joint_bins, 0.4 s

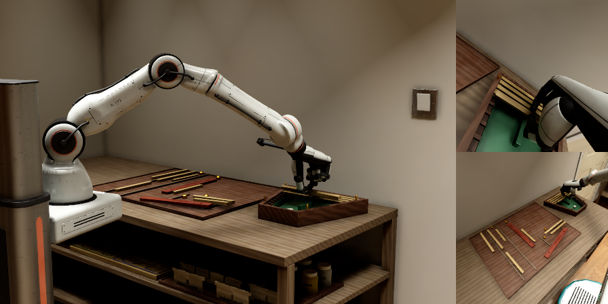R joints 50 51 72 50 36 -92, 663 -526 888, 16 -3 -99, 96 -22 17, 0, tips 24 51 154, 26 80 157, 9 64 89, -14 60 80, -31 59 72. Torso joints 530. Base. Camera -1354 -1314 1414, 86 47 -18, 48 -88 0

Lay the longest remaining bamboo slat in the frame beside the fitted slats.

128 128 129 130 127 127 0 128 128 128 128 128 128 128 128 128 128 128 128 128 128 128 128 128 128 128
